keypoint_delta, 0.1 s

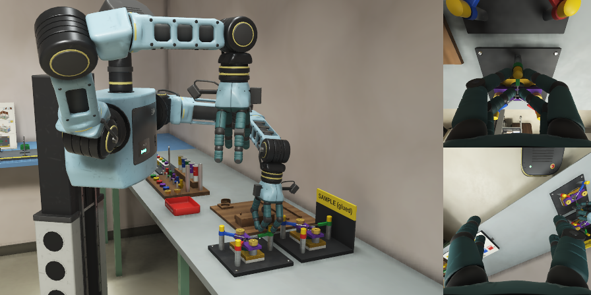R 24 185 892, 0 100 0, 16 0 99, 112, tips 19 -66 131, 19 66 131, -19 66 131, -19 -66 131. L 126 481 1233, -11 99 -3, 38 1 -93, 15, tips 18 16 130, 19 -15 131, -19 -10 128, -19 10 128. Base. Camera 566, 0 20 98, 100 -1 0

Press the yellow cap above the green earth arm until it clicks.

R500500500500500500500500500 L502484500498500495495500503t500500501i500499500m500494502r500506502 B500500500
